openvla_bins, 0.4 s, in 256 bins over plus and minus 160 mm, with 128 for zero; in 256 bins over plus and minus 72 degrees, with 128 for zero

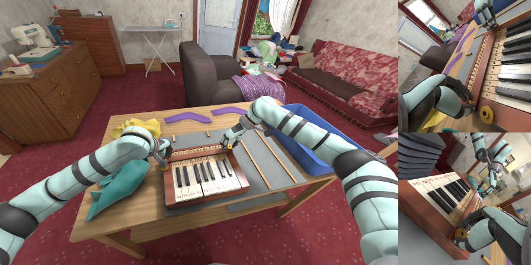R 130 61 606, -2 72 69, -98 12 -16, 17, tips 12 25 104, 20 52 105, 5 55 106. L -131 98 556, -5 73 68, -33 63 -70, 14, tips 13 -26 104, 20 -54 105, 6 -53 105. Base. Head -12 33. Camera 547, 4 -72 -69

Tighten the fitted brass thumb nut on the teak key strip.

127 128 128 124 193 189 5 127 121 132 128 132 129 128 132 130 128 128 128 125 189 185 49 128 128 128 128 128 128 128 128 128 128 128 128 128 128
